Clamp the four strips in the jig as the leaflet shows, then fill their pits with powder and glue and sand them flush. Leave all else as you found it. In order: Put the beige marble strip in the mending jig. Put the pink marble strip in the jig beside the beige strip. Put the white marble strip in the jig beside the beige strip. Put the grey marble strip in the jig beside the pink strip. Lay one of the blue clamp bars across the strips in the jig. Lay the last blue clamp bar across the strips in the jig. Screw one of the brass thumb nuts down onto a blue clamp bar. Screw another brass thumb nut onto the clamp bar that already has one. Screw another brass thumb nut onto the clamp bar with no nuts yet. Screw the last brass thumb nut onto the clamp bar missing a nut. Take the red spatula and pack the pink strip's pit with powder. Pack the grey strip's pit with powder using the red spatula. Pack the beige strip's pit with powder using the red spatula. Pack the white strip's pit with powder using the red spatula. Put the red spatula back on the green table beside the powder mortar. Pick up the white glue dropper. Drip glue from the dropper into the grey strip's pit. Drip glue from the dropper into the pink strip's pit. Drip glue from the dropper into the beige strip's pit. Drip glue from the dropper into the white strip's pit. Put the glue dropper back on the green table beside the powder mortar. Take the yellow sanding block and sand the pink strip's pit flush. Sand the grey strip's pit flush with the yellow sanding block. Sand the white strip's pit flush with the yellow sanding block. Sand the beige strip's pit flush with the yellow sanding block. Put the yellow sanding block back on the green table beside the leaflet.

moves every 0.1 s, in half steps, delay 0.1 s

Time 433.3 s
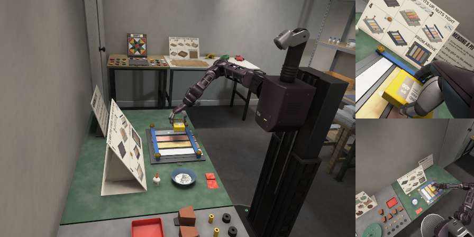C527 R511659540503599483402500481054t513505605i517571605m504571605r489571602l477570591e573592600

R458538538
R465548533
R478552522
R489546509
R498534502
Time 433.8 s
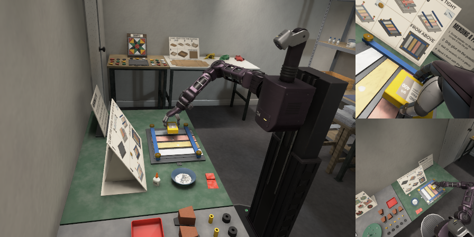C527 R503671548504598483402500481054t513505605i517571605m504571605r489571602l477570591e569595598

R502518498
hold
hold
Rt499541490l500496501
hold
